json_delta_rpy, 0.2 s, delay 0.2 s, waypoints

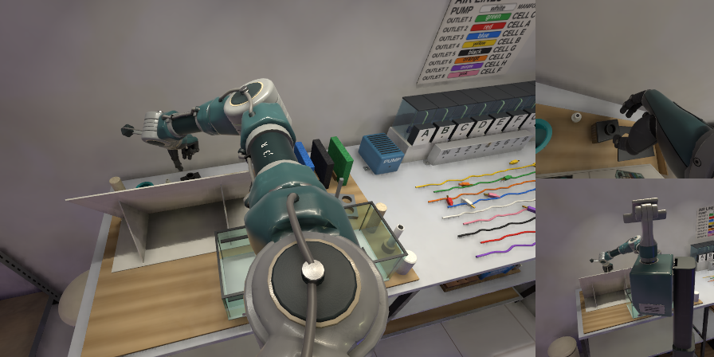R 526 -641 142, 1 1 -100, 15 -99 -1, 42, tips 15 18 124, 24 76 125, 6 75 125, -10 40 66, -22 39 59. Base. Head -74 44. Camera 77 -85 715, 20 -68 -70, -96 -28 0

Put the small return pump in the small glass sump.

{"arm": {"position": {"x": 1.6, "y": -2.9, "z": -35.0}, "rotation": {"roll": -0.3, "pitch": 0.0, "yaw": -3.1}, "thumb": {"thumb_x": 0.1, "thumb_y": -0.5, "thumb_z": 0.4}, "index": {"index_x": 0.0, "index_y": -0.4, "index_z": 0.1}, "middle": {"middle_x": 0.0, "middle_y": 0.2, "middle_z": 0.0}, "ring": {"ring_x": 0.0, "ring_y": 0.1, "ring_z": 0.8}, "little": {"little_x": 0.2, "little_y": 0.0, "little_z": 0.0}}, "head": {"pan": 0.1, "tilt": 0.0}}
